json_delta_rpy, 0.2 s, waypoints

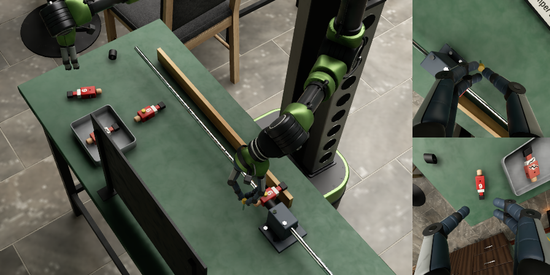R 678 -259 180, 0 0 -100, 39 92 0, 42, tips 0 -30 145, 12 29 147, -12 29 147. L 487 380 137, 26 23 -94, 66 -75 0, 2, tips 0 10 146, 12 -12 147, -12 -5 145. Base. Camera 997 987 1530, -31 -48 -82, -85 53 1

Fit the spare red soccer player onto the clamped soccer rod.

{"right": {"position": {"x": 0.6, "y": -0.3, "z": -23.0}, "grip": 0.34, "thumb": {"thumb_x": 0.0, "thumb_y": -1.0, "thumb_z": 0.0}, "index": {"index_x": 0.0, "index_y": 0.4, "index_z": -0.1}, "middle": {"middle_x": 0.0, "middle_y": 0.5, "middle_z": 0.1}}, "left": {"position": {"x": 0.1, "y": 0.2, "z": 0.3}, "rotation": {"roll": -0.6, "pitch": 0.5, "yaw": 0.0}, "grip": 0.00, "thumb": {"thumb_x": 0.0, "thumb_y": -4.0, "thumb_z": -1.6}, "index": {"index_x": 0.0, "index_y": 8.5, "index_z": -3.0}, "middle": {"middle_x": 0.0, "middle_y": 0.4, "middle_z": -0.1}}, "base": {"forward": -0.3, "left": -0.1, "turn_left": 0.0}}
